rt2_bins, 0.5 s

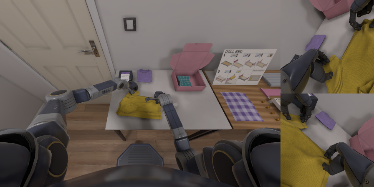R 495 -133 794, 1 0 -100, 100 -4 1, 21, tips 16 31 123, 23 67 124, 6 66 124, -10 40 63, -21 39 57. L 586 59 796, 0 -1 -100, -76 65 0, 34, tips 15 -22 124, 21 -71 125, 4 -71 125, -13 -72 122, -28 -74 109. Base. Head 0 56. Camera 102 1 1487, 56 0 -83, 0 -100 0

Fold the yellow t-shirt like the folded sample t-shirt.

0 125 128 127 128 128 128 255 128 135 126 127 123 127 128 123 127 128 128 124 128 128 126 126 130 127 128 128 128 255 130 103 120 127 142 124 128 137 126 128 133 128 128 132 128 128 128 128 128 128
